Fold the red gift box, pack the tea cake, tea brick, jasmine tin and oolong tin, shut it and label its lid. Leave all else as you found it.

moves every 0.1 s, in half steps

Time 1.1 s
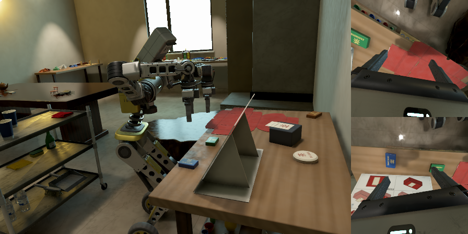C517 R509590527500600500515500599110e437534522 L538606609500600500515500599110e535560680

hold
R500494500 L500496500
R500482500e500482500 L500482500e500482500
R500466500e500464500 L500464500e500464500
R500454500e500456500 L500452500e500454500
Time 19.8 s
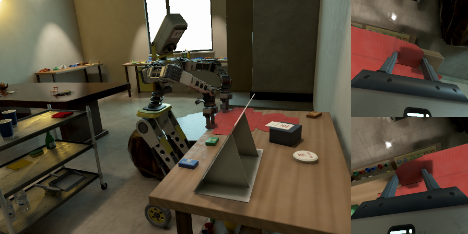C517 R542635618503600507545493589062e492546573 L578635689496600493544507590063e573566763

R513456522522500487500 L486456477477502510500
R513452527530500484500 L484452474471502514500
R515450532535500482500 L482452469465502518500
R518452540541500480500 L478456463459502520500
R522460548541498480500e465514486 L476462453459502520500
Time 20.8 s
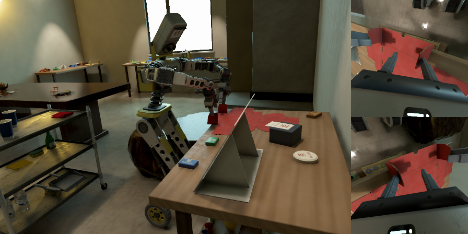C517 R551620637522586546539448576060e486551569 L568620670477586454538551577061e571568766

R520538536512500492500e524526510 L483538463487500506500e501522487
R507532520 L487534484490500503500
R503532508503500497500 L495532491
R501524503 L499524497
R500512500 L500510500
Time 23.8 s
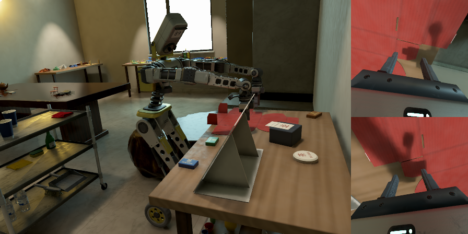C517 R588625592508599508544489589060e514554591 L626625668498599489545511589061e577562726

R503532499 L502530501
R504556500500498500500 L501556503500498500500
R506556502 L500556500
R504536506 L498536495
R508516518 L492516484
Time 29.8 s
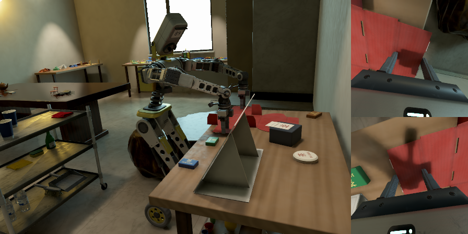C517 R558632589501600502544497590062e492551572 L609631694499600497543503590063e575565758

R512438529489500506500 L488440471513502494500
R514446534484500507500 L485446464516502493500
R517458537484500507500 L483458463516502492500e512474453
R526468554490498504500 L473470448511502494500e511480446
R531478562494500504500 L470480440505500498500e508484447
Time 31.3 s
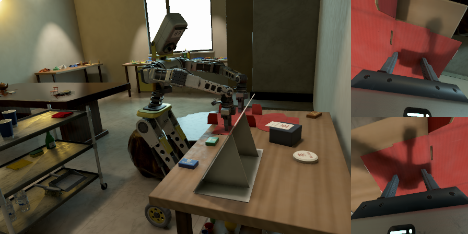C517 R565635603504600507544492590060e500553577 L602635680496600493543508590061e576568749

R508478516505500498500e503488503 L492480484
R509456521e505474504 L489456478
R511440526e508468507 L487438473
R513442531e511472511 L486440471
R511464520e508484507 L491464479
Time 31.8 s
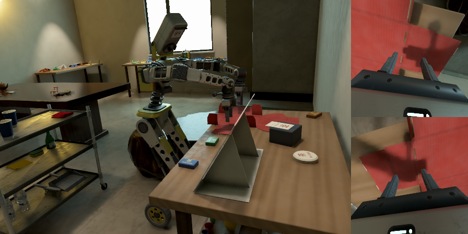C517 R568623610505599509544489589060e501547579 L599622673496599490544510589061e577563747

R504486506e503492503
hold
hold
R489502478 L511500522499500502500
R478502452503500499500 L524500547497500503500e494492541
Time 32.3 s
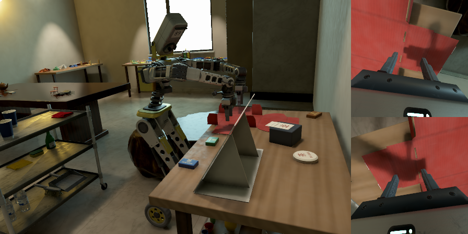C517 R567622607505599510544489589060e501546578 L601622676495599490543511589061e577563748

R467502433505500498500 L535502568495500502500
R462504422506500496500 L539504580495500502500
R461516420508500497500e444514467 L540516583492500503500
R465530427508500497500e454518475 L537530573492500503500
R478544452505502498500e471520486 L526544547495500502500
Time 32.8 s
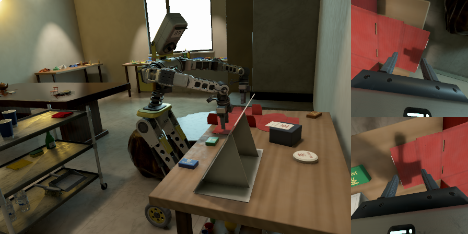C517 R558625589508598516543483588060e486550569 L610625695493598484543517589061e574563763

R489552478503500499500 L511552522497500503500
R499542493 L502544505
R502530501500500500500 L498530499
R503516508 L496514494
R506506511 L496504490
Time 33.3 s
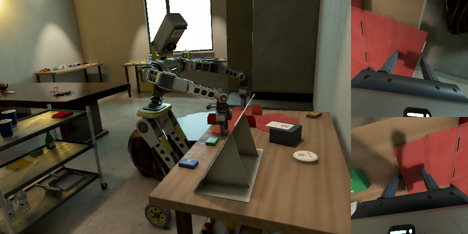C517 R557635586508598516543482588061e485554569 L611635697492598483543519588061e573567763

R509506521 L492502482
R512504529 L491500479
R511500526 L494496483
R509496521 L494490487
R511486522506500496500 L492482484496502500500
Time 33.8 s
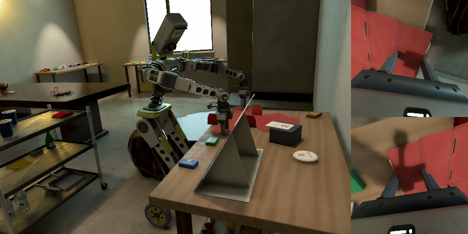C517 R558635589507599515544484588062e488554570 L610634694492598484542518589062e573567761

R511474522509500495500 L490476481493502501500
R510468523511498494500 L489472478490502504500
R511470526514498493500 L490472477489502506500
R510482523 L491484479
L493496486
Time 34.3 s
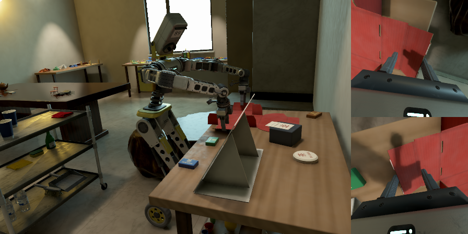C517 R559628591510598520543478587061e486553569 L609628692490598480543522588061e574565762

R507500514 L495502491495500502500
R504500510 L498502495
hold
hold
R503498508502500501500 L497500497500500500500
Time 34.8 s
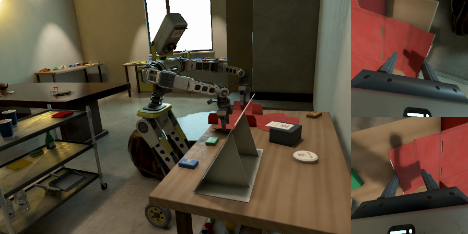C517 R559628591511597520543477587061e486553569 L609628692490597479542524587061e573566762

R506490513491500505500e520482510 L495492491510500496500
R508480518482500508500e530468516 L492482484521500491500
R511476526476500512500 L488478476524502488500e518474455
R516478535473500513500 L485478468527502487500
R523480546473500513500 L480482458529500486500
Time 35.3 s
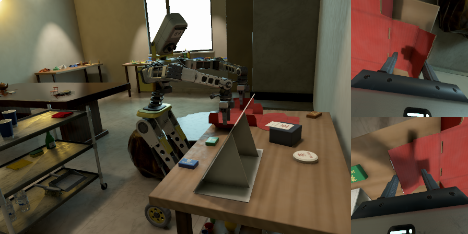C517 R561624596502600503544497590061e495546575 L606623687498600496544504590061e576561754

R526484554473500513500 L475486449527500487500
R528494559482500508500 L473494444519500490500
R529504561 L471504443
R524516553504500500500 L475516449497500501500
R518522540510500497500 L481522462491500505500
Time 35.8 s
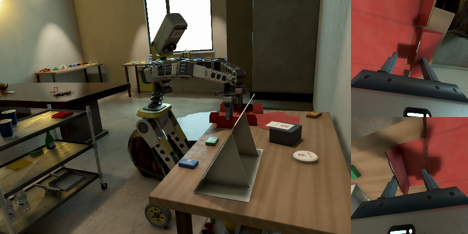C517 R569624611495600491544510589060e509545586 L599624673505599509544490589061e578561737

R510516523508500497500 L491516479
hold
L498502499497500501500
hold
hold
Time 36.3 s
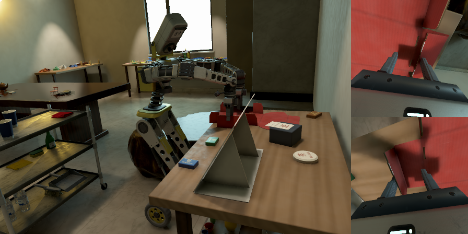C517 R570625613497600493544507589060e510547587 L598625671503600506544493590061e578562737

hold
R502502501
R504500501 L504506500
R507500505 L507512499
R510502513498500499500 L505512498
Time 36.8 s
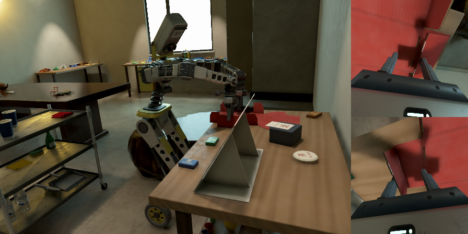C517 R570625613497600493544507589060e510547587 L599626671503600506544493590061e578563736

R511504520497500501500 L503508499
R514506525500500500500e516500519
R513510527503500497500e515500517
R512512524506500496500e511508511
R510512519506500496500
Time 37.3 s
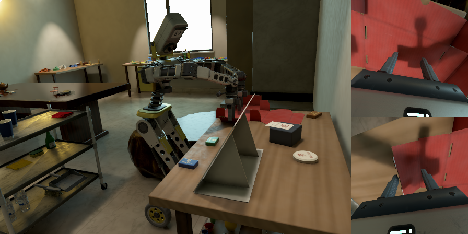C517 R574627620498600495544505589060e514548591 L599627671503600506544493590061e578563736

R506506511505500498500 L500500500
hold
hold
hold
hold
R498502499500502500500 L514510514497504501500
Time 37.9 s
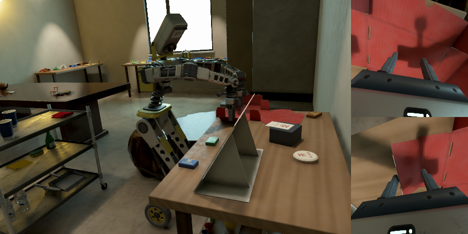C517 R574628621499600497544503590060e514549591 L599627671503600506544493590061e578563736

R498502499500504500500 L526522526492508503500
R500500500500504500500 L529532529491508505500
R497500501500504500500 L526536526492506503500
R497500501500506500500 L517532516e498508510
R498500499500506500500 L507524505
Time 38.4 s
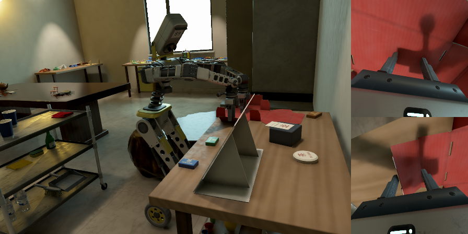C517 R574628621499600497547503588060e514549591 L605634677500600500549500587061e577567742

R498500499500504500500 L501514498
R498502499500504500500 L499514497
R497500497500506500500 L494516493
R495496491500508500500 L490516487
R492490482497504501500 L479516472499498502500
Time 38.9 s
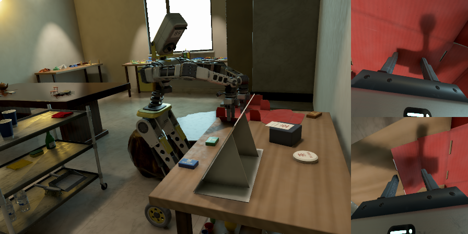C517 R572627620499600497553503585060e513548590 L606636676501600500549500587060e577567741

R491484475497500503500 L468516461499496502500
R490480472494496504500 L457516452500494500500
R491480475494494504500 L451516446500494500500
R493484480491492505500 L450516443501492503500
R497490486491492505500 L448516442501492503500
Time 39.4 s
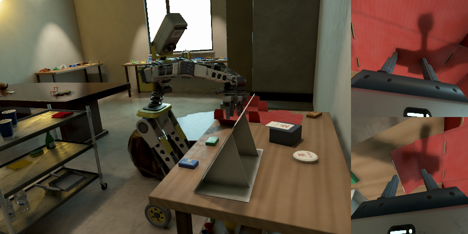C517 R570623614496600492550509586060e511545588 L598636666501600500545500589061e577568733

R497498490497492503500 L448516442501492503500e493506452
R496508490499494502500 L449516445500494500500
R496514490503494499500 L456516450500494500500
R496516494508496497500 L463516459
R498518499509496495500 L471516471501496503500
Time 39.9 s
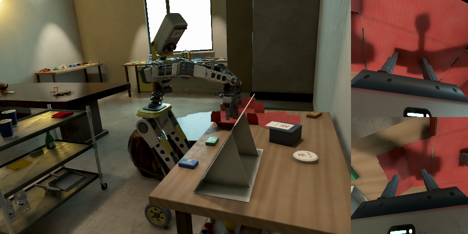C517 R568624611496600492544509589060e509546586 L586636652501600500539500592060e575569722

R501520503508498497500 L478516480
R501514503 L487516488
R502506501 L491516494500500500500
hold
hold
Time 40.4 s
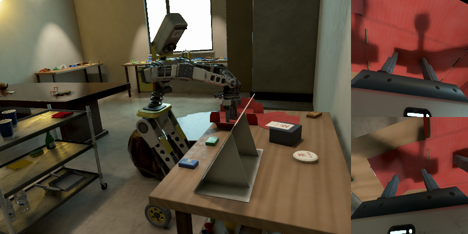C517 R568627612498600495544506590060e509548585 L584636649501600500538500593060e575569720

hold
hold
R501502498
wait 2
R497490490 L503496510501502503500
R492476482 L517480526501504503500
R487466473e477476482 L547478555500508500500
R482466465e470478477 L561492574498512499500
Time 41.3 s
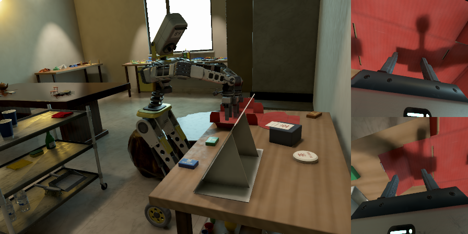C517 R566622607498600495544506590060e506545583 L591633658500600500542500591061e576568726

R479476455502500501500e466486473 L551512560500508500500
R477488450503500499500e464490472 L528526533500504500500
R473494448 L510526513
R473496448 L503518503
R476498447 L497518497
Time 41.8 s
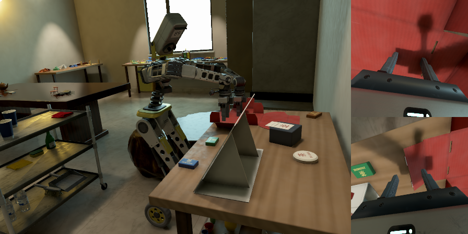C517 R559618594499600496544504590060e496542575 L596636664501600500545500589060e577569733

R479500451 L490518487
R484500459502500501500 L478518474
R488502471 L464518460
R493502484 L460518454499498502500e494506461
L462518456
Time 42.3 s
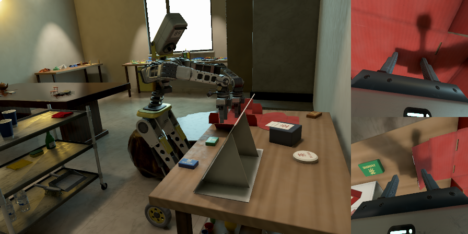C517 R556618586499600497544503590060e489543572 L591636657501600500544500590061e576569727

R501502498 L467518465
L474518474500498500500
L483518484
R503500499 L488518493
L491518496501500503500
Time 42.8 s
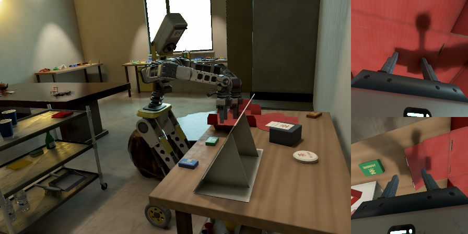C517 R556618586498600497544504590060e489543572 L588636653501600500543500590060e576569723

hold
R502502501
hold
hold
R515526506503498497500
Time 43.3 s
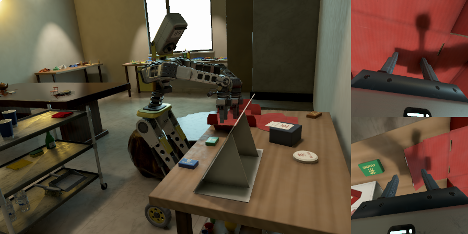C517 R556618586498600497544504590060e489543572 L588636653501600500543500590060e576569723

R526548515506494496500
R523546522
R517530526
R514512525497500501500e524496516
R513498522494500504500
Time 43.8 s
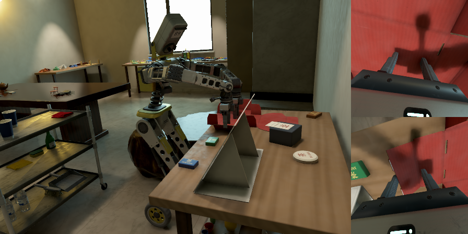C517 R561627592500600499541501591060e496547575 L588636653501600500543500590060e576569723

R513486527491500505500
R515482532490500504500
R518482540490500504500
R521484545492500503500
R522494548495500502500
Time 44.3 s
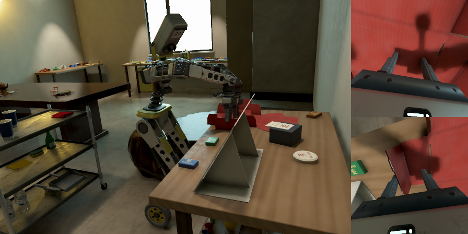C517 R566622603495599489541512590060e504544582 L588636653501600500543500590060e576569723

R522506548
R521516543505500498500
R518518535508500497500
R514520525508500497500
R507522514510500496500e501510498
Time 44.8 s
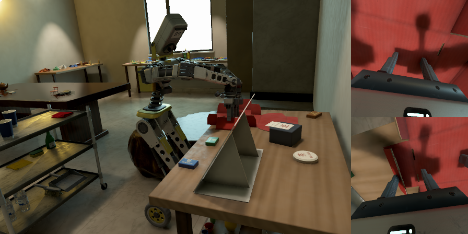C517 R570625612497600492541509591060e510547587 L588636653501600500543500590060e576569723

R494530483514500493500e476512473
R480538453516500493500e457518457
R478542448516500493500
R482542458515500495500
R493528484513500494500
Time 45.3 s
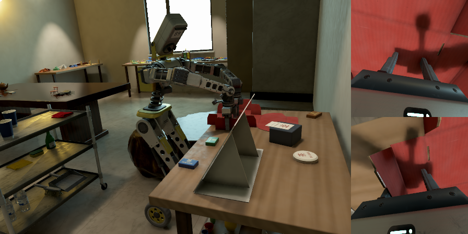C517 R566634603502600505541494591060e502552579 L588636653501600500543500590060e576569723

R505508504509500495500
R509476515505500498500
R510454519
R513440527
R514440529
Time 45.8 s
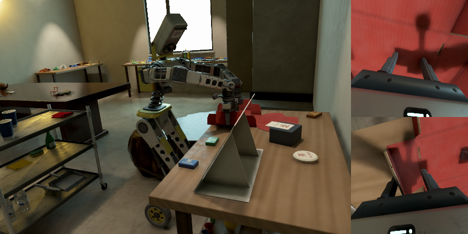C517 R568625607504599509541490590060e501550578 L588636653501600500543500590060e576569723

R500462496505500498500
R482482454508500497500e460494471 L493514497
R475474440509500495500e451488467 L496502499
R479452451508500497500 L501484498
R487430473502500501500 L503446499
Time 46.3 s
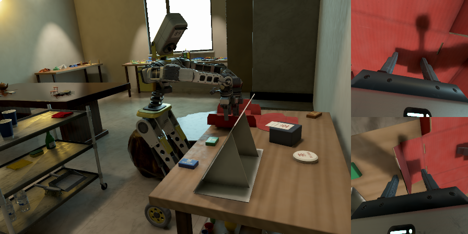C517 R564617598507599515541483590060e492546573 L588635652500600500543500590061e576568723

R497422492495500502500 L503410499
R500450500 L500396500e508444507
R500484500 L500400500
R500502500499500502500 L501438498
R500502500 L500480500
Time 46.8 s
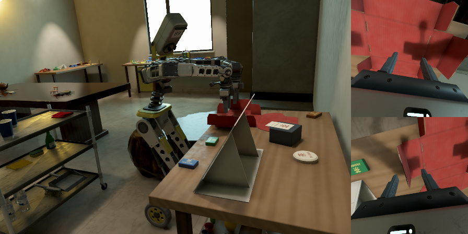C517 R563606597506599513541486590060e491542573 L588611652500600500543500590061e577557724

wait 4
L500502500
L500502500
L500502500
L500502500
hold
hold
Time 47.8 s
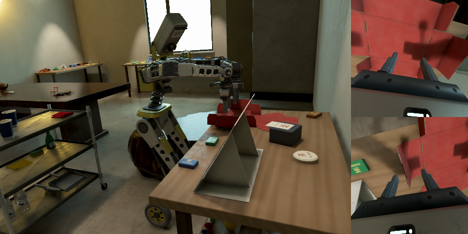C517 R563606597506599513541486590060e491542573 L588611652500600500543500590061e577557724

R507500503 L506500500500518500500
R516502504498500499500 L512498503500538500500
R522502505497500501500 L517498505500554500500
R526502506496500500500 L522498505500564500500
R527502507 L525498503500568500500
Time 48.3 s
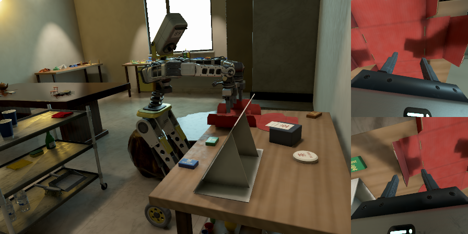C517 R568606598505599511541488590060e495542575 L591611653500600500573500568061e577557724

R527502507496500500500 L524498505500570500500
R527502507 L524498505500570500500e500494500
R527502507497500501500 L524498505500570500500e500488500
R527502507496500500500 L523496503498570499500
R527502507e527494524 L523498503500570500500
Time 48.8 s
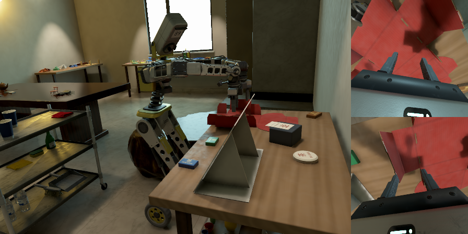C517 R575607600505600507541491591060e503542581 L598610654500600500600500509061e577556724

R527502507496500500500e527498524 L524498505500570500500
R528502505e527504524 L524498505500570500500
R527502507497500501500 L524498505500570500500
R528502505496500500500 L522498505500570500500
R527502507 L522498505500570500500
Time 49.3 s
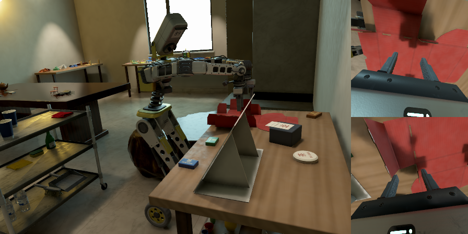C517 R583607601504600504541495591060e510543588 L604609656500600500584500446061e577555722

R527502507496500500500 L522498505500570500500
R527502507496500500500 L525498503498570499500
R527502507496500500500 L525498503498570499500
R528502505 L524498505500570500500e499490493
R526504504496500500500 L524496505501570498500
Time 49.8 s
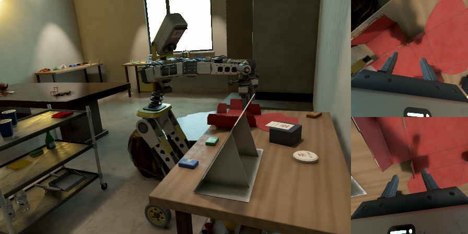C517 R591608603503600501541498591060e517545596 L611609657499600500533500406061e577555720

R524508505 L524496505501570498500
R521514506 L522498505500570500500
R514522503498500499500 L525502503500570500500
R508526501 L523508503500566500500
R503522499 L514524503500546500500
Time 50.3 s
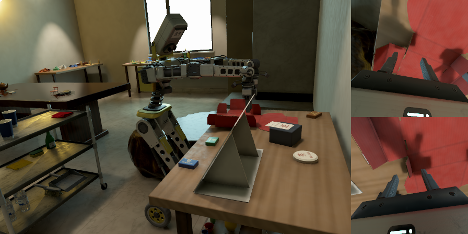C517 R595612604503600499541500591060e522550603 L617609658500600500470500405061e576555717

R500514500 L507536503500524500500
R500508500 L504528501
hold
hold
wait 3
R499498502 L500498500
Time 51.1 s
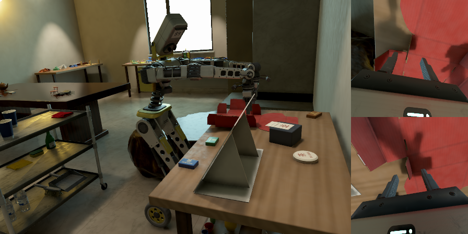C517 R595615604503600498541500591060e522551603 L618614658500600500460500408061e575558716

hold
hold
hold
R500512500500500500470 L500512500500500500470
R500526500 L499524502
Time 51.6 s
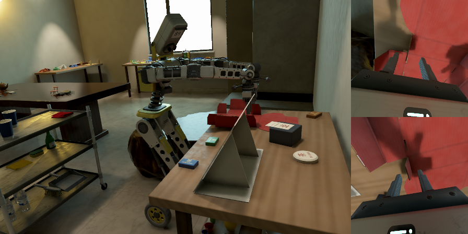C517 R595616604503600498541500591030e522551603 L618616658500600500460500408040e575558716

R500538500 L499538502
R502542501500498500500 L500542500
R501536503 L500536500
R501524503e503508510 L500526500e498504499
R500512500
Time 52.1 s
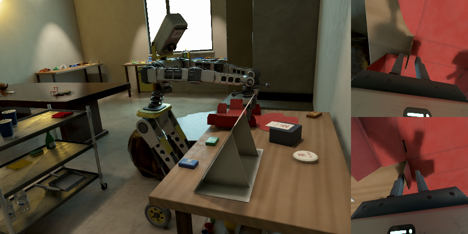C517 R595625605503600498540500591030e523556604 L618625659500600501460500408031e575562716

L500502500
L500500500
hold
R500500500500500500470
hold
hold
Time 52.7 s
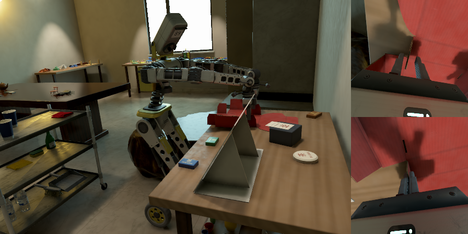C517 R595625605503600499540500591002e523556604 L618625659500600500460500408031e575562716

hold
R500498500499500497500
R497496501496500490500
R493494501491500479500
R488494504488500471500
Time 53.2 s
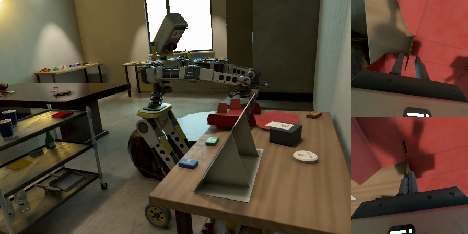C517 R594624605514599493541500591002e519553598 L618625659500600500460500408031e575562716

R485494505485500468500
R484496507486500466500e466458461
R484496508486498466500e471460471
R484498508486498466500
R484500508486500466500
